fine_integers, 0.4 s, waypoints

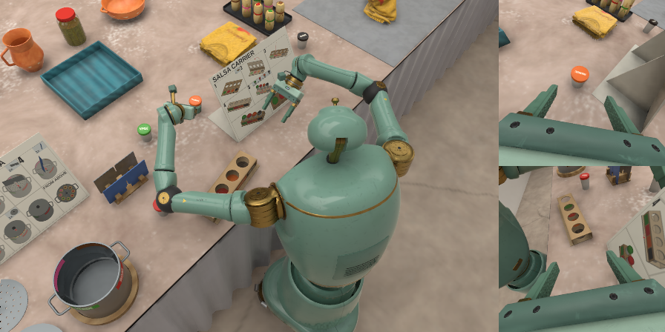R 525 20 157, -34 69 -64, 90 44 0, 85. L 694 320 140, 63 -44 -65, -57 -82 1, 84. Base. Camera -371 489 1374, 49 -20 -85, -37 -93 0
52511,2044,15708,-12400,-19786,-5779,8500,69354,31985,13994,25224,-7808,11668,8444,0,0,0

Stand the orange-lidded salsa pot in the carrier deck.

52608,1934,15683,-12309,-19731,-5843,8500,75143,29226,12594,24306,-9206,11300,8520,2,2,2
